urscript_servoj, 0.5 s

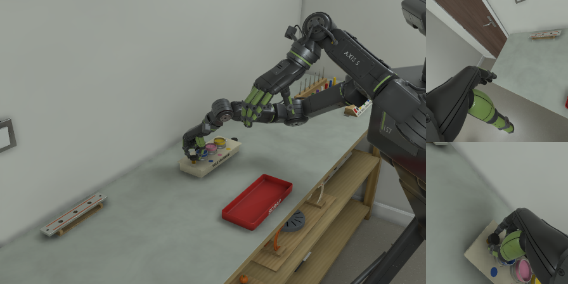R joints 36 45 -20 78 22 -77 45, 571 -482 70, 0 -1 -100, 77 -64 0, 10, tips 16 29 124, 15 65 125, 7 44 65, -10 41 58, -21 40 53. L joints 114 18 -75 81 76 -99 60, 534 44 451, 0 0 -100, -100 0 0, 96, tips 15 12 123, 21 -106 124, 4 -106 125, -13 -107 122, -28 -104 102. Torso joints 449. Base. Camera 964 929 885, -28 -84 -46, -95 31 0
servoj([0.6296, 0.7797, -0.3561, 1.3653, 0.3918, -1.3433, 0.7918]) # right
rq_move(227) # right
set_thumb([0.016, 0.029, 0.124]) # right
set_index([0.015, 0.065, 0.125]) # right
set_middle([0.007, 0.044, 0.065]) # right
set_ring([-0.010, 0.041, 0.058]) # right
set_little([-0.021, 0.040, 0.053]) # right
servoj([1.9884, 0.3219, -1.3034, 1.4088, 1.3227, -1.7220, 1.0389]) # left
rq_move(0) # left
set_thumb([0.015, 0.012, 0.123]) # left
set_index([0.021, -0.106, 0.124]) # left
set_middle([0.004, -0.106, 0.125]) # left
set_ring([-0.013, -0.107, 0.122]) # left
set_little([-0.028, -0.104, 0.102]) # left
set_torso([0.449])
set_base([0.000, 0.000, 0.0000])

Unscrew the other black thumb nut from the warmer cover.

servoj([0.6040, 0.8803, -0.3386, 1.3093, 0.7990, -1.1160, 0.1968]) # right
rq_move(216) # right
set_thumb([0.016, 0.027, 0.124]) # right
set_index([0.016, 0.069, 0.125]) # right
set_middle([0.007, 0.044, 0.066]) # right
set_ring([-0.010, 0.041, 0.059]) # right
servoj([1.9884, 0.3239, -1.3030, 1.4076, 1.3231, -1.7216, 1.0363]) # left
set_base([0.000, 0.000, -0.0004])
